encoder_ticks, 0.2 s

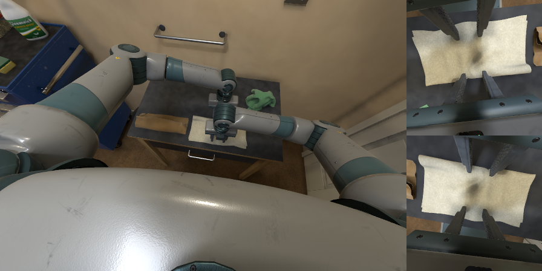R joints 47 20 -84 117 45 -98 89, 416 -19 776, 8 1 -100, 4 -100 0, 47. L joints 70 12 -102 88 75 -75 -98, 532 -16 774, -8 0 -100, -4 100 0, 47. Torso joints 769. Base. Camera 114 9 1471, 41 6 -91, 15 -99 0
2586,2279,1089,3379,2556,932,3058,47,2848,2185,891,3051,2904,1196,929,47,769,0,0,2048

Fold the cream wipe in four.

2585,2279,1088,3375,2555,935,3055,41,2845,2185,890,3048,2902,1198,927,41,769,0,0,2048
